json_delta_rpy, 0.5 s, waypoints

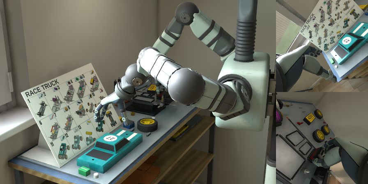R 436 -348 104, -2 -1 -100, -20 -98 1, 22, tips 14 15 104, 13 62 105, 5 38 53, -9 36 47. L 443 259 214, 1 0 -100, -98 18 -1, 81, tips 13 10 103, 18 -89 104, 3 -89 105, -11 -90 102. Base. Camera -19 1421 772, 29 -89 -35, -95 -30 -1

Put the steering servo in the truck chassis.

{"right": {"position": {"x": 0.3, "y": 0.2, "z": -5.5}, "grip": 0.28, "thumb": {"thumb_x": 0.0, "thumb_y": -1.1, "thumb_z": 0.0}, "index": {"index_x": 0.0, "index_y": 1.0, "index_z": 0.0}, "middle": {"middle_x": 0.0, "middle_y": 0.0, "middle_z": -0.1}, "ring": {"ring_x": 0.0, "ring_y": 0.0, "ring_z": -0.1}}, "left": {"position": {"x": -0.2, "y": 0.0, "z": 0.0}}}
